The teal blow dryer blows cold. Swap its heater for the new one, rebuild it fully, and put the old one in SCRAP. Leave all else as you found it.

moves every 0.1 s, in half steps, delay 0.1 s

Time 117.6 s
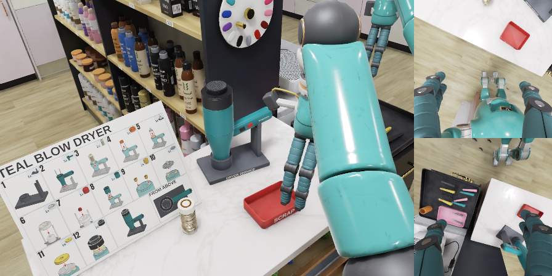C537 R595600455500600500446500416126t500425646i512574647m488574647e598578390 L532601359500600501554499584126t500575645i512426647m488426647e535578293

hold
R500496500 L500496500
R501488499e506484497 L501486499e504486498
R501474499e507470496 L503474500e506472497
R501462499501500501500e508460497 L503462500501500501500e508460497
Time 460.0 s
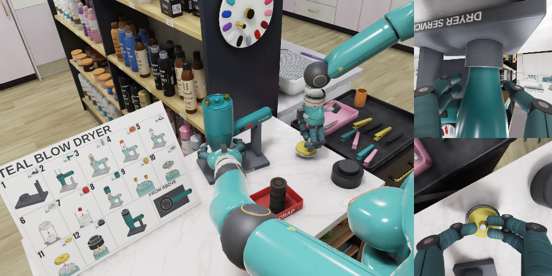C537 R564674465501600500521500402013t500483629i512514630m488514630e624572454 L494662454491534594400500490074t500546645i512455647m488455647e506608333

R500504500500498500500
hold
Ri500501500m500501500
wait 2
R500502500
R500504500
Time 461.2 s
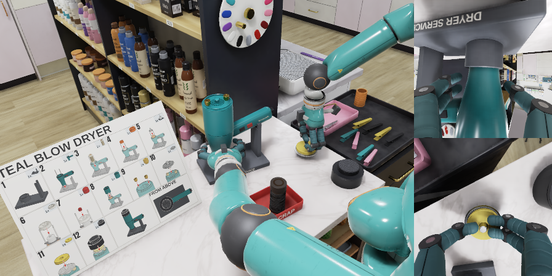C537 R564676465501600500522500402013t500485630i512515631m488515631e624573454 L494662454491534594400500490074t500546645i512455647m488455647e506608333

Rt500505500i500495500m500495500
Rt500499500i500495500m500499500
Ri500495500
Ri500495500
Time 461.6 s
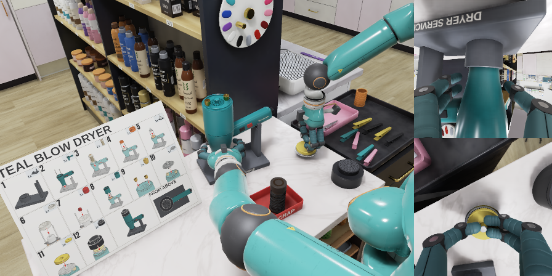C537 R564675465501600500522500402005t500488630i512508631m488512631e624573454 L494662454491534594400500490074t500546645i512455647m488455647e506608333

Rt500504498i500499499m500497498
Rt500507496i500498497m500494497
Rt500508495i500497497m500493496
hold
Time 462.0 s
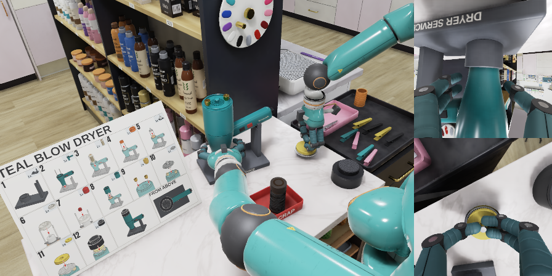C537 R564675465501600500522500402003t500488630i512505630m488511631e624573454 L494662454491534594400500490074t500546645i512455647m488455647e506608333

Rt500508496m500491496
R500498500
R500496500
R498494499i500499500m500489495
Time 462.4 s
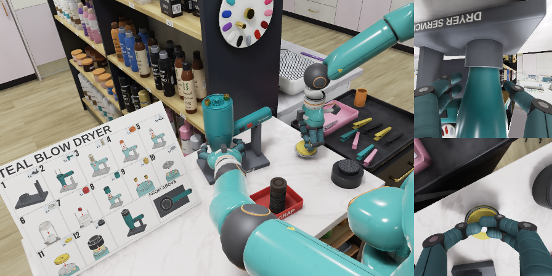C537 R564675465501600500522500402001t500489630i512503628m488512632e624573454 L494662454491534594400500490074t500546645i512455647m488455647e506608333

R498490499
R500488500
R500490500
R499490502
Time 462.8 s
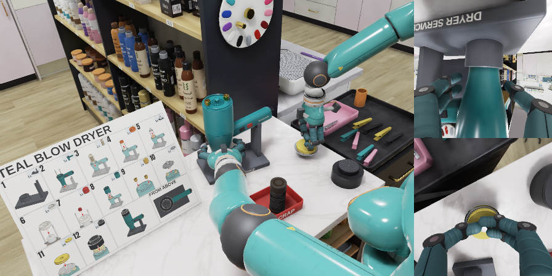C537 R564673465501600500522500402001t500489630i512502628m488512632e624572454 L494662454491534594400500490074t500546645i512455647m488455647e506608333

R499492502
hold
R500498500
hold
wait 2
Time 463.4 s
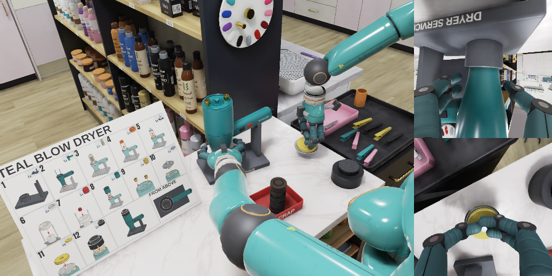C537 R564672465501600500522500402001t500489630i512502628m488512632e625571454 L494662454491534594400500490074t500546645i512455647m488455647e506608333

R500492500500492500500
R500480500502484501500
R496464498502470501500i500499500m500488494
R494450498500456500500
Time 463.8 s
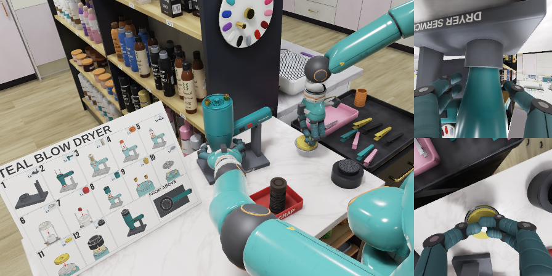C537 R563669465500600501530500405001t500489630i512502628m488512632e626571453 L494662454491534594400500490074t500546645i512455647m488455647e506608333

R488432497500442500500
R482418497500428500500
R478408495501416498500
R474402496501410498500
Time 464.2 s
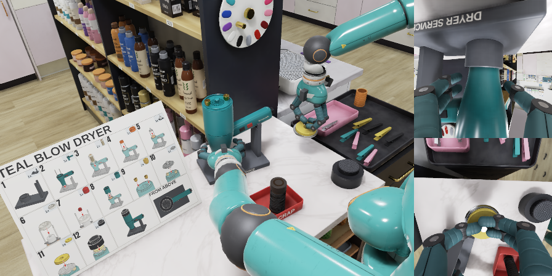C537 R560653464500600500570500429000t500489630i512501628m488512632e629567452 L494662454491534594400500490074t500546645i512455647m488455647e506608333

R467400495501406498500
R460402492501406498500e478484500
R447410491501406498500
R435416490502406501500
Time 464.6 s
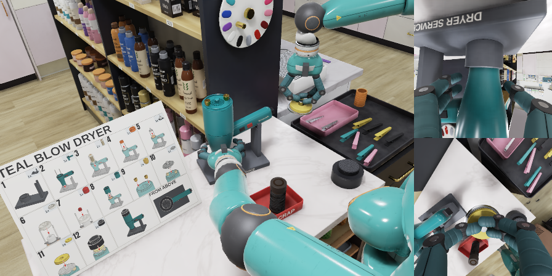C537 R554634463500600500598500482000t500489630i512501628m488512632e627564451 L494662454491534594400500490074t500546645i512455647m488455647e506608333

R425430487500406500500
R417436485501406498500
R411442485501406498500
R408446486502406501500t500507496m500488493e408486497
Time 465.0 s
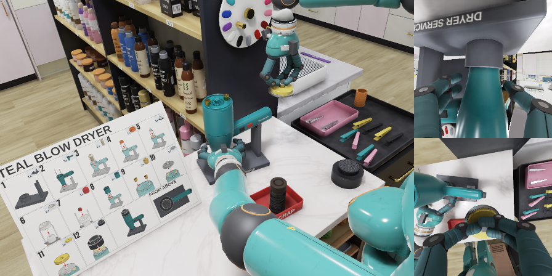C537 R538618461500600500587500550000t500489630i512501628m488512632e613562454 L494662454491534594400500490074t500546645i512455647m488455647e506608333

R407452485502406501500
R405458485502406501500
R401478483502406501500
R403496484502410501500
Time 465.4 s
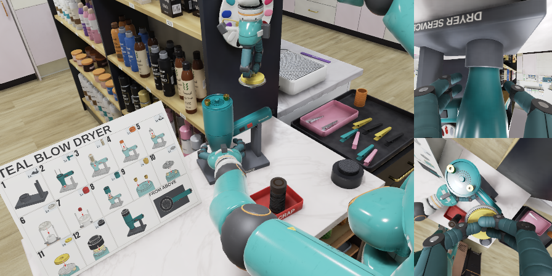C537 R518607457500600500534500594000t500489630i512501628m488512632e592560452 L494662454491534594400500490074t500546645i512455647m488455647e506608333

R415510487502422501500
R433516490502436501500
R453516494502454501500
R472512495500472500500
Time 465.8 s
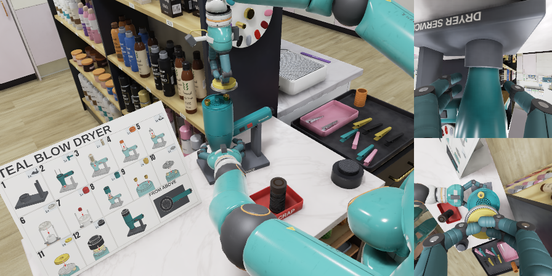C537 R498609454500600500472500596000t500489630i512501628m488512632e573563447 L494662454491534594400500490074t500546645i512455647m488455647e506608333

R486504498500486500500
hold
hold
hold
hold
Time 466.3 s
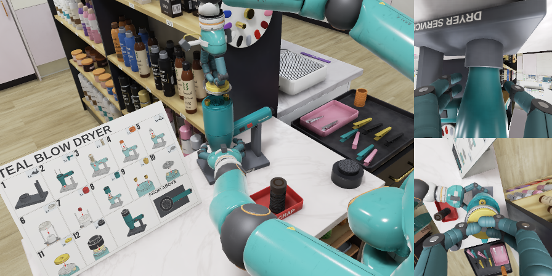C537 R495610454500600500463500593000t500489630i512501628m488512632e569564445 L494662454491534594400500490074t500546645i512455647m488455647e506608333

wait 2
R497506497
R493510495
R494514498
R498514499
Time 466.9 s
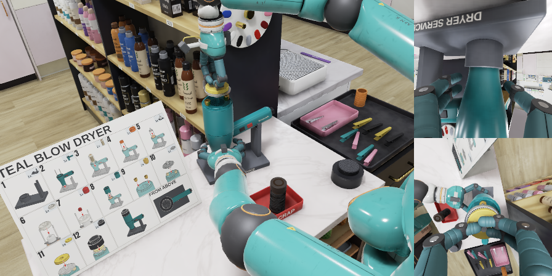C537 R495611453500600500463500593000t500489630i512501628m488512632e569565445 L494662454491534594400500490074t500546645i512455647m488455647e506608333

R500510500
hold
hold
hold
R500502500t500507496m500488492
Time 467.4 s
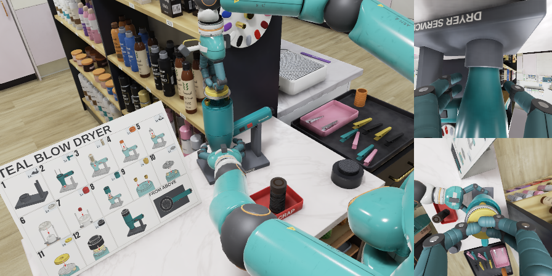C537 R495613453500600500463500593000t500489630i512501628m488512632e569566445 L494662454491534594400500490074t500546645i512455647m488455647e506608333

R500506500
R500510500
R500510500
R500510500
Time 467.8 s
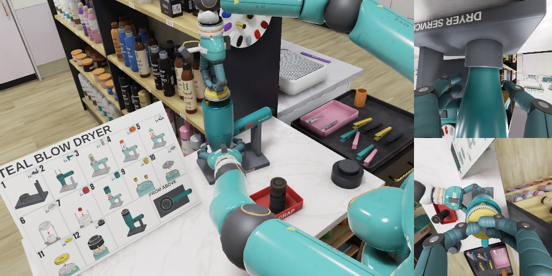C537 R495614453500600500463500593000t500489631i512501628m488512632e569566445 L494662454491534594400500490074t500546645i512455647m488455647e506608333

R500508500
R500508500
R500506500
R500500500
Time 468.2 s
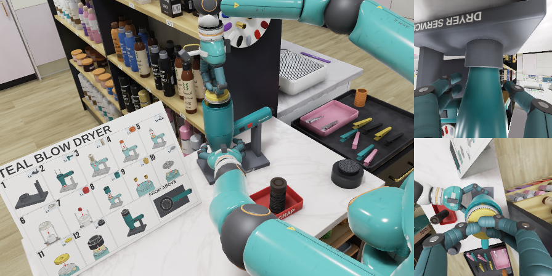C537 R495616453500600500463500593000t500489631i512501628m488512632e569567445 L494662454491534594400500490074t500546645i512455647m488455647e506608333

hold
hold
hold
hold
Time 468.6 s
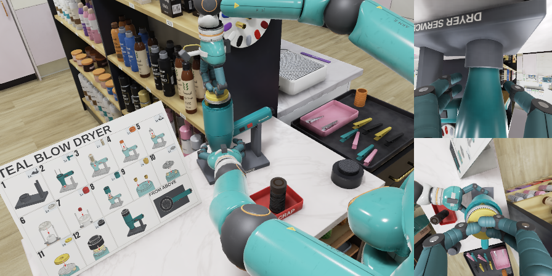C537 R495616453500600500463500593000t500489631i512501628m488512632e569567445 L494662454491534594400500490074t500546645i512455647m488455647e506608333

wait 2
Rt500503498m500494497
Rt500499500m500500501
R500498500t500498500i500502500m500502500
Rt500497500i500503500m500503500
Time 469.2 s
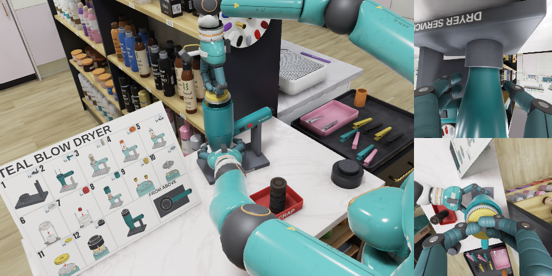C537 R495616453500600500463500593001t500488631i512501628m488512632e569567445 L494662454491534594400500490074t500546645i512455647m488455647e506608333

Rt500496500i500505500m500505499
R500498500t500491499i500514501m500509499
R500488500t500485500i500522502m500515499
R501472498t500481502i500528507m500521507
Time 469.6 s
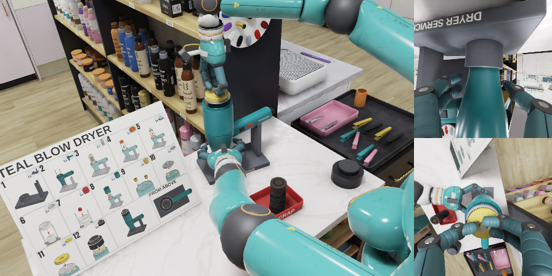C537 R495616453500600500463500593011t500483630i512507628m488517631e569567445 L494662454491534594400500490074t500546645i512455647m488455647e506608333

R505450498500498500500t500482510i500529518m500524516
R517440496500496500500t500475514i500529515m500526513
R557454489500494500500t500479511i500520509m500515506
R597482479500492500500i500511502m500508501
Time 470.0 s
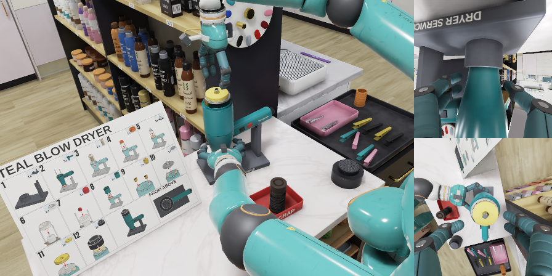C537 R497605452500600500462500592076t500454642i512547645m488549646e570563445 L494662454491534594400500490074t500546645i512455647m488455647e506608333

R612506479500492500500
R606522479500492500500m500502501
R595538479499492497500
R588550480499492497500
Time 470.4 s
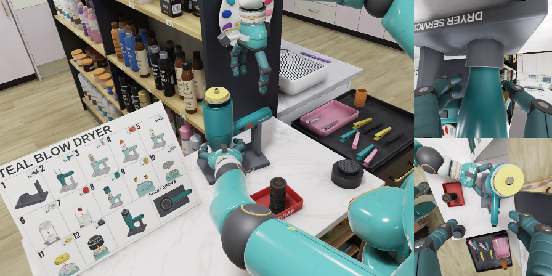C537 R520607448499600501456499590091t500445645i512553646m488553646e592562452 L494662454491534594400500490074t500546645i512455647m488455647e506608333

R583560482498492499500
R579566483498490499500
R576570484498490499500
R573572485500492500500
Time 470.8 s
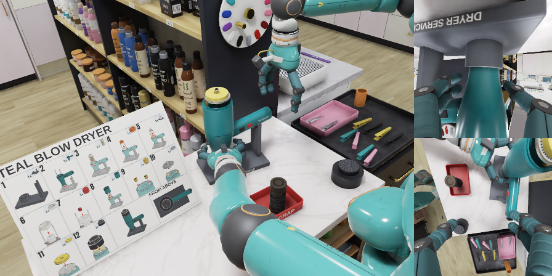C537 R538620444500600500450500586091t500445645i512553646m488554647e611564454 L494662454491534594400500490074t500546645i512455647m488455647e506608333

R573570485500492500500
R575570485501492498500
R575570485501492498500
R574570483498492499500
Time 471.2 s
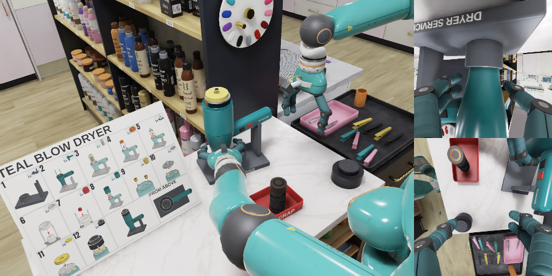C537 R554636441500600501445499583091t500445645i512553646m488554647e626565452 L494662454491534594400500490074t500546645i512455647m488455647e506608333

R573570485498492499500
R575570485500492500500
R573568485500490500500
R569564485500492500500
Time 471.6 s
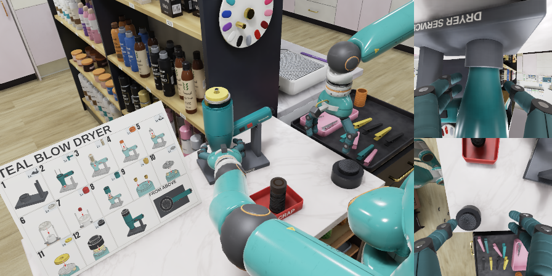C537 R571651437500600500440500580091t500445645i512553646m488554647e638563447 L494662454491534594400500490074t500546645i512455647m488455647e506608333

R559556488500494500500
R548546489500494500500
R533532492e514502493
R521520496500498500500
